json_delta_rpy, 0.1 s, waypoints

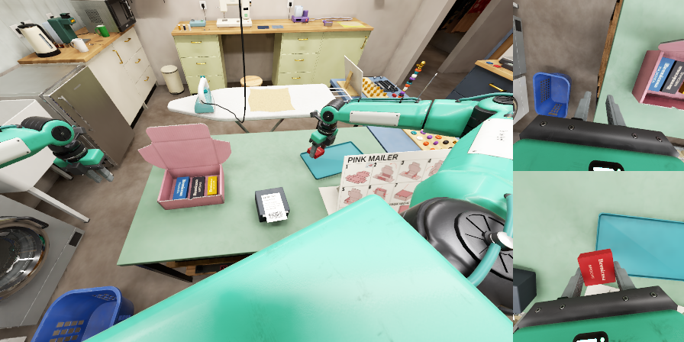R 501 -521 123, 0 0 -100, 15 -99 0, 54. L 678 306 189, -1 1 -100, -31 -95 -1, 29. Base. Head -25 52. Camera 123 -34 686, 56 -27 -79, -43 -90 0

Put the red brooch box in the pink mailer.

{"right": {"position": {"x": 26.2, "y": 73.7, "z": 23.5}, "rotation": {"roll": 0.1, "pitch": 0.1, "yaw": -4.1}, "grip": 0.40}, "left": {"position": {"x": 0.0, "y": -0.1, "z": 0.0}, "rotation": {"roll": -0.3, "pitch": -0.2, "yaw": 0.9}}, "base": {"forward": -0.1, "left": -0.4, "turn_left": 0.0}, "head": {"pan": 0.6, "tilt": -0.4}}
